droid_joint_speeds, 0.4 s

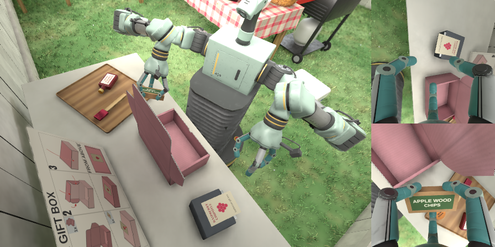R joints 111 42 -77 120 -130 124 -63, 468 -178 950, 41 1 -91, 13 -99 5, 62, tips 0 -36 146, 29 13 145, -43 24 147. L joints 106 49 -71 108 -144 135 18, 521 277 975, 44 6 -90, 88 20 44, 76, tips 0 46 146, 40 -23 146, -40 -23 146. Torso joints 149. Base. Camera 883 211 1534, -53 -26 -81, -56 82 10

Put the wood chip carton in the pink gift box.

[-0.16, -0.71, -0.08, -0.73, 0.02, -0.22, -0.47, 0.67, 0.000, 0.000, 0.000, -0.002, 0.003, 0.000, 0.000, 0.000, 0.000, -0.01, 0.00, 0.00, 0.01, 0.00, 0.00, 0.01, 0.47, 0.000, 0.000, 0.000, 0.000, 0.000, 0.000, 0.000, 0.000, 0.000, 0.003, 0.000, 0.000, 0.000]
